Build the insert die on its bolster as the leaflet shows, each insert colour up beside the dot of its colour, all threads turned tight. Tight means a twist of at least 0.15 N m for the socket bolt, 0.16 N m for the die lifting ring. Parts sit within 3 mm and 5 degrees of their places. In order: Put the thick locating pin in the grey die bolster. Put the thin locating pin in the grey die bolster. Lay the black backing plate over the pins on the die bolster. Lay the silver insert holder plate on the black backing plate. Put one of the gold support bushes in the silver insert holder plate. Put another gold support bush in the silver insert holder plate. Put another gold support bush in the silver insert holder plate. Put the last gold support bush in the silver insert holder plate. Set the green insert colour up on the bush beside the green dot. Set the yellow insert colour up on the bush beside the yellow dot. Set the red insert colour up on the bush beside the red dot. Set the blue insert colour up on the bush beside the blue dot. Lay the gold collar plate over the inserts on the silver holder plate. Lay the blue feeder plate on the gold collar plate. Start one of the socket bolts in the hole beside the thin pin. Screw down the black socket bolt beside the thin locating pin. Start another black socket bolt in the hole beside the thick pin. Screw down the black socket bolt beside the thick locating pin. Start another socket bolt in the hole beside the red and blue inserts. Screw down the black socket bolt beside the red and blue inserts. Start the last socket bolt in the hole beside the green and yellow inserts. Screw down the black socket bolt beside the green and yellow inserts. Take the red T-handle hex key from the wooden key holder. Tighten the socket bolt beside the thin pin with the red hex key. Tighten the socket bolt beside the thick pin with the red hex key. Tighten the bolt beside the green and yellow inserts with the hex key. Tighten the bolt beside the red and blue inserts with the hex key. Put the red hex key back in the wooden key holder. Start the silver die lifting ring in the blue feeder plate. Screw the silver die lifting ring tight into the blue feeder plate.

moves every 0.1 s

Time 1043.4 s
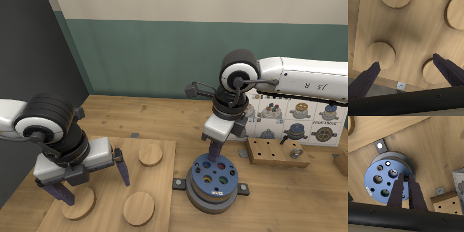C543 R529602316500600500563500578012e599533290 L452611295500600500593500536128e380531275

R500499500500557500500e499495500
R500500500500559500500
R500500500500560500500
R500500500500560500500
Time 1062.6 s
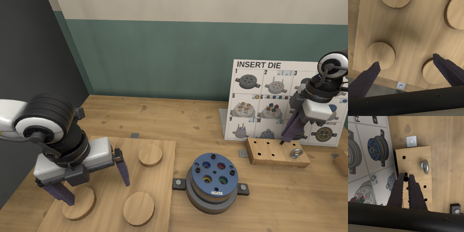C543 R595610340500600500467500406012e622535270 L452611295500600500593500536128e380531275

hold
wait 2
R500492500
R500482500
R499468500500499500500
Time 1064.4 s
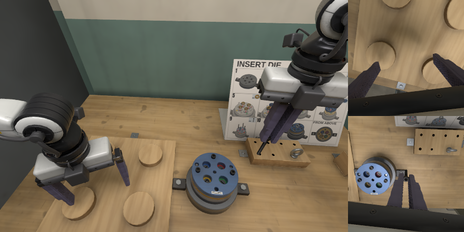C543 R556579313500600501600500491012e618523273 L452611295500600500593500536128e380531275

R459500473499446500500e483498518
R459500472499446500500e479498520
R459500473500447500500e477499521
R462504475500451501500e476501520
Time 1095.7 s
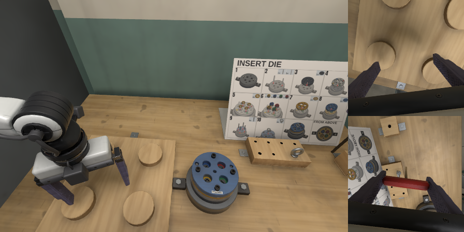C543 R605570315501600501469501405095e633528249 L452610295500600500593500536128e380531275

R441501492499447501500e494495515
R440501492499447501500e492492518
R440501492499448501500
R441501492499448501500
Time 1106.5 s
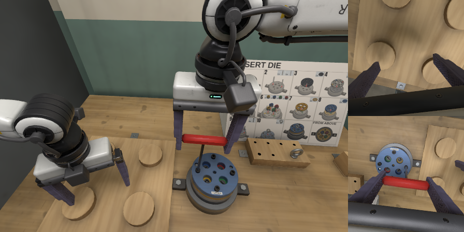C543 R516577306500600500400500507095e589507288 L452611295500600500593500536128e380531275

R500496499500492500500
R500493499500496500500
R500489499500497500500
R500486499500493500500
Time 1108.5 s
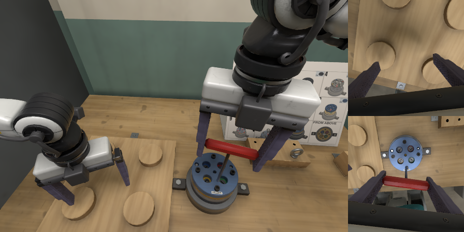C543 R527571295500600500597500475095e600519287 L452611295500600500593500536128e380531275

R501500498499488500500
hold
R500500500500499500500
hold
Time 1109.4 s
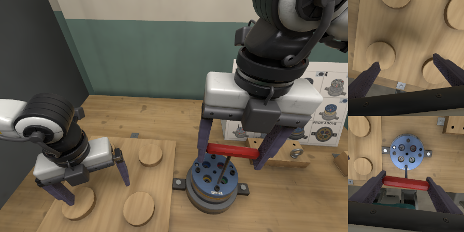C543 R527572294500600500599500485095e600520288 L452611295500600500593500536128e380531275

R500505497
R500508498
R500510500
R500510500
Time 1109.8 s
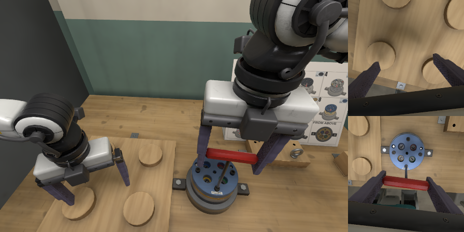C543 R527575293500600500599500485095e600522288 L452611295500600500593500536128e380531275

R500508500500504500500
R500504500501525500500
R500501500500547500500e502489496
R500499501500556500500
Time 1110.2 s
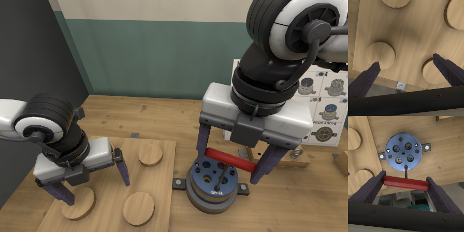C543 R527577293500600500587500451095e601521287 L452611295500600500593500536128e380531275

R500499501500558500500
R500499501500559500500
R500499501500559500500e500486495
R500499501500559500500
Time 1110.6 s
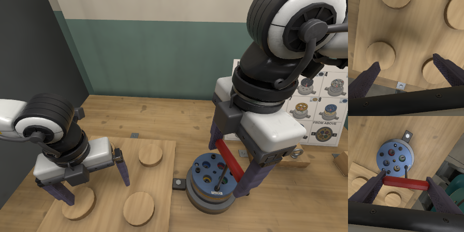C543 R527577293499600500517500401095e601516285 L452611295500600500593500536128e380531275

R500499500501559499500
R500499500500558499500
R500499500500558500500e499486494
R501499500500559500500
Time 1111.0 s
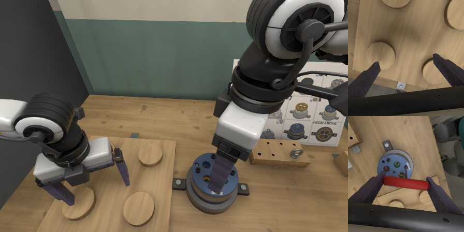C543 R527577294500600500434500425095e601510283 L452611295500600500593500536128e380531275

R501499500500557500500
R500499500500550500500
R500499500500540500500e498488495
R500499500500529500500
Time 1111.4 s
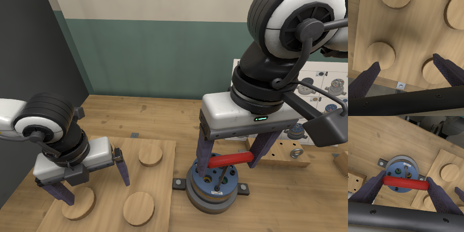C543 R527577294500600500401500488095e601505281 L452611295500600500593500536128e380531275

R500499500500519500500
R500499500500511500500
R500499500500507500500
hold
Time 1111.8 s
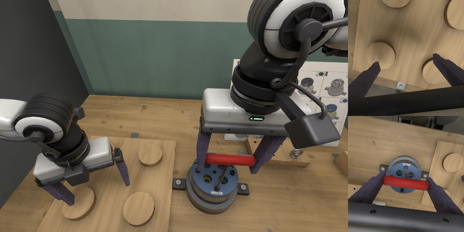C543 R527577294500600500400500506095e601504280 L452611295500600500593500536128e380531275

hold
R500499499500495500500
R500499499500489500500
R500496499500491500500
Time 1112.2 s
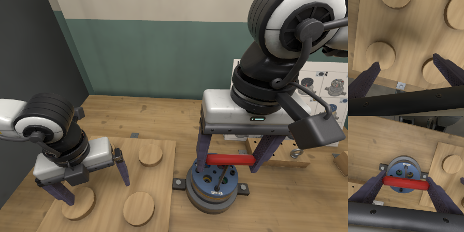C543 R527577294500600500400500501095e601505281 L452611295500600500593500536128e380531275

R500493500
R500489501499497500500
R500486502500493500500
R500489505500480500500
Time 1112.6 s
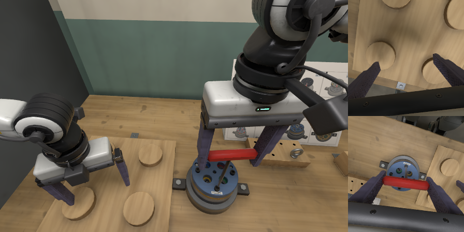C543 R527572294500600500400500491095e601504280 L452611295500600500593500536128e380531275

R501495510500466500500
R501499513500454500500e499511507
R501500515500447500500e499512507
R501500515501445500500e498513507
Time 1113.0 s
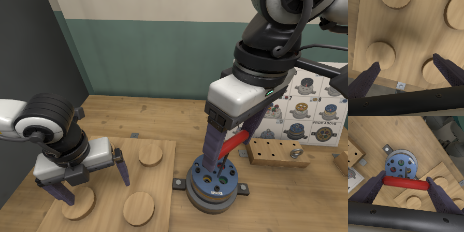C543 R527571299500600500426500432095e600508283 L452611295500600500593500536128e380531275

R502500515501444500500e498514507
R501500515500444500500e498513507
R501500515500444500500e497512507
R501500515500444500500e496512507
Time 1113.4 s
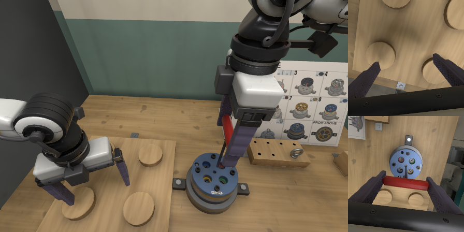C543 R528571306500600500501500400095e600514286 L452611295500600500593500536128e380531275

R501500515501444500500e496511506
R501500515501444500500e497510505
R501500515500444500500e495510506
R501500515500445500500e494509506
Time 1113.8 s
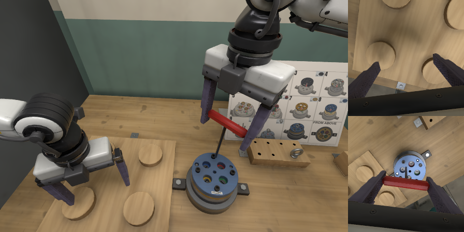C543 R528571313499600500576500435095e598519288 L452611295500600500593500536128e380531275

R501500514501449500500e496507504
R501500510501462500500e497501502
R501500506501476499500e498493499
R500500503500488500500e499491498
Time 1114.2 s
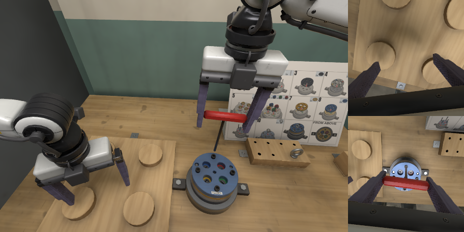C543 R529571317500600500599500488095e597519289 L452611295500600500593500536128e380531275

hold
R500500500500500500500
hold
hold
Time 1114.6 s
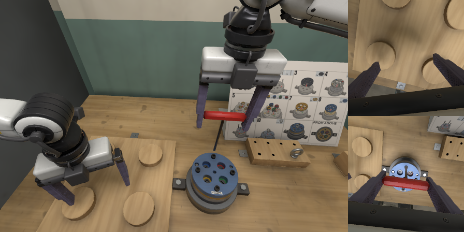C543 R528571317500600500600500491095e597518289 L452611295500600500593500536128e380531275

hold
R501500499500501500500
R501500497500502500500
R500502496500503500500
R500505497
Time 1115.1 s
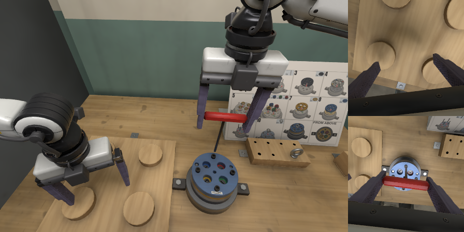C543 R529572316500600500599500488095e597518289 L452611295500600500593500536128e380531275

R500509498500501500500
R500511499
R500510500
R500507500500504500500
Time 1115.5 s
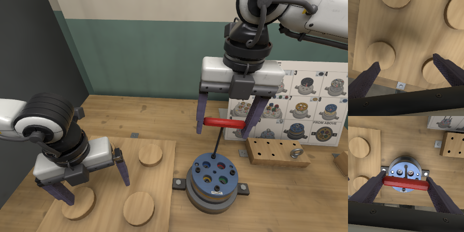C543 R529575316500600500599500487095e598520289 L452611295500600500593500536128e380531275

R500503500500525500500
R499501500500547500500
R500500501500556500500
R500500501500558500500e499491498
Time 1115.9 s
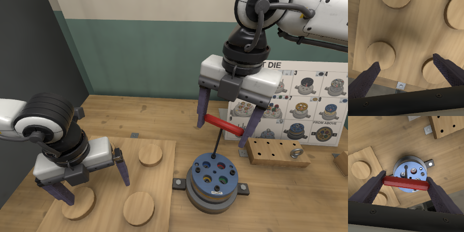C543 R528577316500600500576500435095e598519289 L452611295500600500593500536128e380531275

R500500501500559500500
R500500500500559500500
R500500500500558499500e499489497
R500500500500558499500
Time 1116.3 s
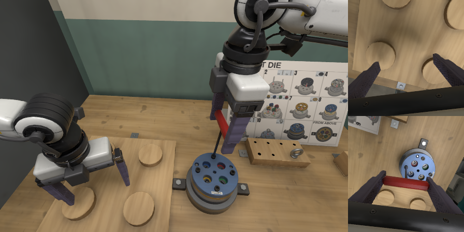C543 R528577316500600500497500400095e598515287 L452611295500600500593500536128e380531275

R500500500500559500500
R501500500500559500500
R501500500499558500500e498490497
R501500500499557500500
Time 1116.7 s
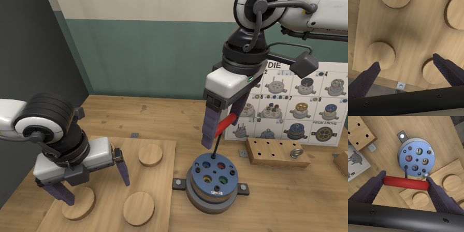C543 R528577317500600500421500439095e597511286 L452611295500600500593500536128e380531275

R501500500500550499500
R500500500500540499500
R501500500499528500500
R501500500500519500500
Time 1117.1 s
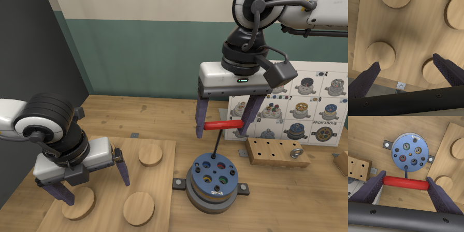C543 R529577317500600500400500494095e597509285 L452611295500600500593500536128e380531275

R500500499500512500500
hold
R500500500499503500500
hold
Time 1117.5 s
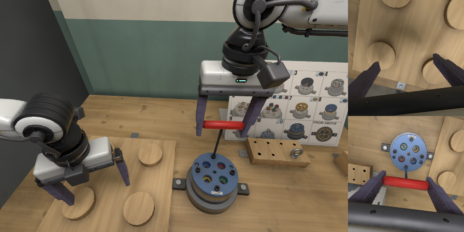C543 R529577317500600500400500504095e597508285 L452611295500600500593500536128e380531275

hold
hold
R500500499500495500500
R500499499500489500500e500498499
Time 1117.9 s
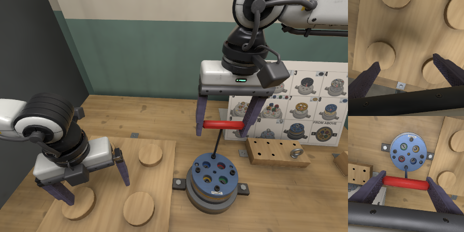C543 R529577317500600500400500501095e597508285 L452611295500600500593500536128e380531275

R500497499500491500500
R500493500
R501488500
R504485500
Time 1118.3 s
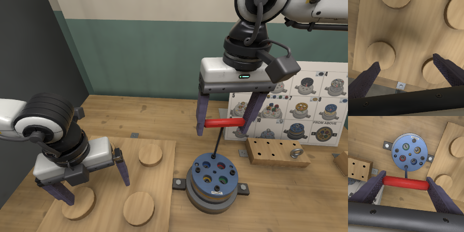C543 R529574317500600500400500493095e597507284 L452611295500600500593500536128e380531275

R515489500
R528496501500501500500
R543501502500502500500
R555503502
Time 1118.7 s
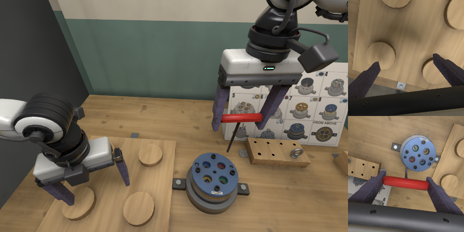C543 R540572317500600500400500495095e606508279 L452611295500600500593500536128e380531275

R561505502499502499500
R562507501499502499500e534513470
R562508502500502499500e531513468
R562508502501502499500e528516468
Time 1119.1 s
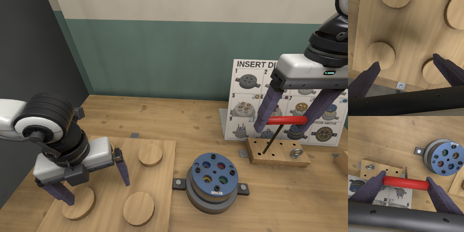C543 R567574318500600500400500498095e621515266 L452611295500600500593500536128e380531275

R563509502500502499500e524517470
R562510502500502499500e520516472
R562511502500503499500e516515475
R562511502e513513477
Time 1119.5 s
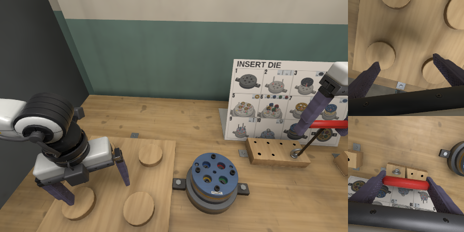C543 R595579319500600500400500501095e630522253 L452611295500600500593500536128e380531275

R562510502500502500500
R562508502500502499500
R562507502500502499500
R561506502500502499500
